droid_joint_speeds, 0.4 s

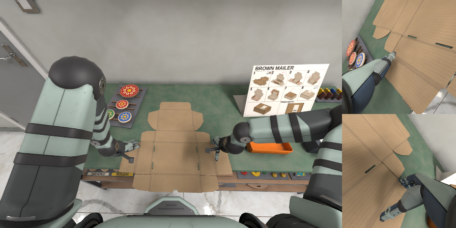R joints 110 44 39 127 47 33 -12, 396 -223 826, -22 2 -98, 97 -10 -22, 81, tips 13 -10 103, 18 89 104, 3 90 105, -11 90 102. L joints 121 -8 -12 130 -19 26 -15, 364 208 818, -30 7 -95, -93 20 31, 26, tips 47 -87 63, 22 -121 81, 4 -130 83, -15 -123 81. Torso joints 744. Base. Head 0 52. Camera 130 -1 1470, 61 0 -79, 0 -100 0

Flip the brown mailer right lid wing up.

[0.15, 0.04, 0.08, 0.04, 0.12, -0.09, 0.64, 0.00, 0.000, 0.000, 0.000, 0.000, 0.000, 0.000, 0.000, 0.000, 0.000, 0.000, 0.000, 0.000, 0.01, 0.32, -0.03, 0.31, -0.46, 0.41, -1.11, 0.69, 0.000, 0.000, 0.000, 0.000, 0.000, 0.000, 0.000, 0.000, 0.000, 0.000, 0.000, 0.000, -0.001, 0.000, 0.000, 0.000, 0.00, 0.00]
